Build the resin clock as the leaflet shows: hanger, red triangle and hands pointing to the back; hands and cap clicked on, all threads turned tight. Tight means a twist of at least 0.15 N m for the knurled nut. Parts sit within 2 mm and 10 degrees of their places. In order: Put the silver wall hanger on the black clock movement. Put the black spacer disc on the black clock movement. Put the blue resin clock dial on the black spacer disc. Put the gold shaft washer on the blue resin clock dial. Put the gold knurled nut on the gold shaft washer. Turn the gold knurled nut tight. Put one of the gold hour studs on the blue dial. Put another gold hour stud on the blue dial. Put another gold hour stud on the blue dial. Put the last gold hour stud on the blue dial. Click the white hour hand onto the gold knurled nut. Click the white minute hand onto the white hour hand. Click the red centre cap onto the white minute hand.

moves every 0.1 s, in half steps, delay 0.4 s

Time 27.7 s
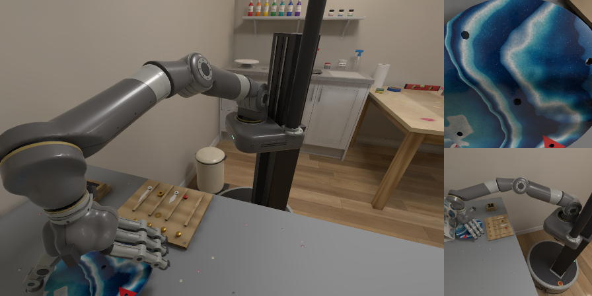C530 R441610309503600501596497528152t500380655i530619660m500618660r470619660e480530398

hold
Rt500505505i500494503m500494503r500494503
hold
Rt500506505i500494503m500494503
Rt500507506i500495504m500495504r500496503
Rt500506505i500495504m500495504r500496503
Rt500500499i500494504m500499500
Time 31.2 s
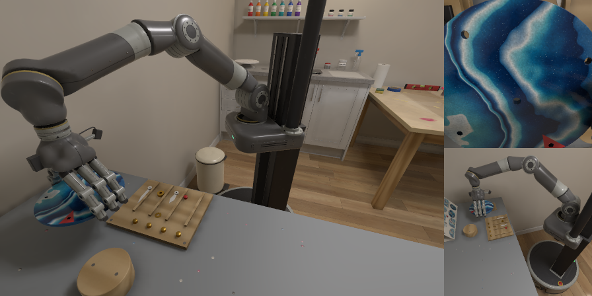C530 R408596354503600498587496450152t500387662i530604669m500608666r470604669e469505430

R476510533500514502500
R490504514500506500500
hold
hold
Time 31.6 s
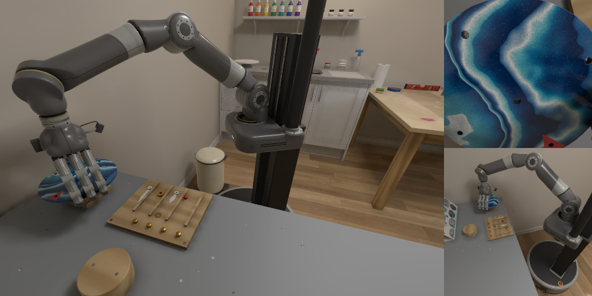C530 R394600373503600498565496424152t500387662i530604669m500608666r470604669e465505437

hold
Ri500484508r500488506
hold
R500504500500500502500
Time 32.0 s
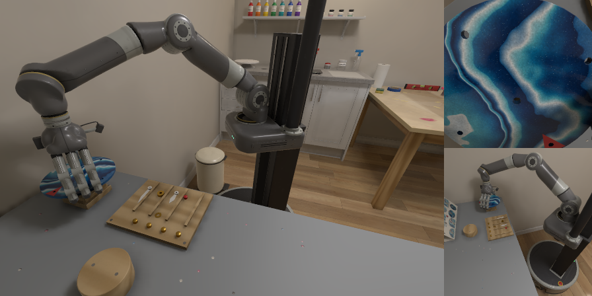C530 R392602376503600498562496421152t500387662i530604669m500608666r470604669e464505438

R500514500
R502520500
R500520500
R500512500
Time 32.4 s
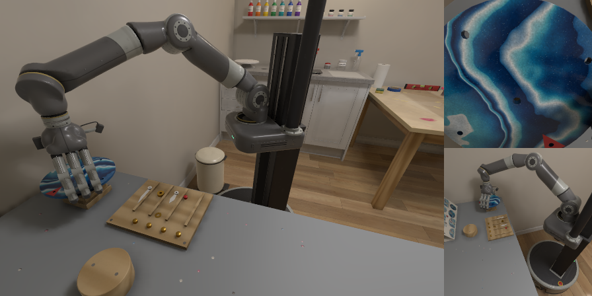C530 R392602376502600498562497421152t500388662i530604670m500608666r470605669e464505438

hold
hold
hold
hold
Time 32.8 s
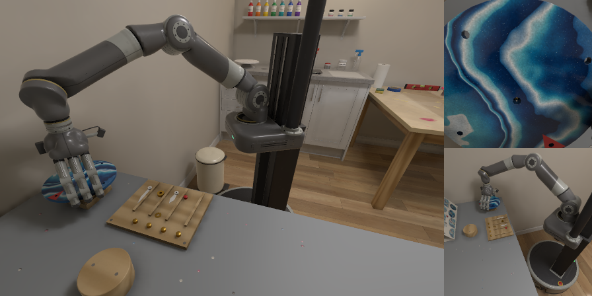C530 R392606376502600498562497421152t500388662i530604670m500608666r470605669e463507437

R500500500
R500504502
R500508502
R500512502
R500516500502500498500
R502518500
